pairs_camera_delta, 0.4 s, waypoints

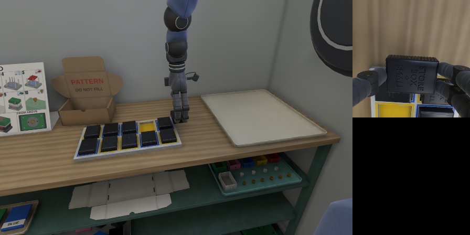R 9 -21 872, 3 87 49, 20 48 -86, 72, tips 0 -47 176, 15 47 178, -15 47 178. Base. Camera 498, -2 -87 -49

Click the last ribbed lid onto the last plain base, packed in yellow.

position x=-113 y=+8 z=+11 rotation rx=+0.2 ry=-0.2 rz=+0.4 grip=-15 thumb thumb_x=+0 thumb_y=+27 thumb_z=-6 index index_x=+0 index_y=-22 index_z=-3 middle middle_x=+0 middle_y=-22 middle_z=-3 | base forward=+0 left=+0 turn_left=+0.0
